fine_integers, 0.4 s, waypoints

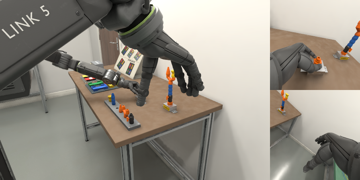R 360 -464 312, 0 0 -100, 100 0 0, 81, tips 13 -10 103, 18 89 104, 3 89 105, -11 90 102, -24 88 86. L 616 125 48, 21 -78 -58, -97 -25 -1, 12, tips 15 -22 104, 12 -55 106, 6 -37 53, -8 -36 47, -18 -35 43. Base. Camera 184 -703 439, 41 84 -37, 89 -45 -4
36007,-46430,31228,-22183,-22201,-3,8060,1254,-1028,10332,1775,8898,10427,331,8947,10526,-1055,8989,10218,-2367,8784,8576,61621,12467,4797,18886,-14680,9819,1170,1517,-2196,10414,1244,-5507,10559,558,-3744,5298,-819,-3558,4722,-1834,-3516,4254,0,0,0

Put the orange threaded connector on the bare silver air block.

36003,-46438,31225,-22192,-22208,-3,8060,1253,-1026,10332,1776,8898,10428,330,8947,10526,-1056,8989,10218,-2367,8783,8577,61593,12485,4195,18881,-14686,9844,0,1608,-3900,9912,1543,-3712,9960,556,-3750,5296,-833,-3486,4802,-1807,-3520,4242,-6,-6,3
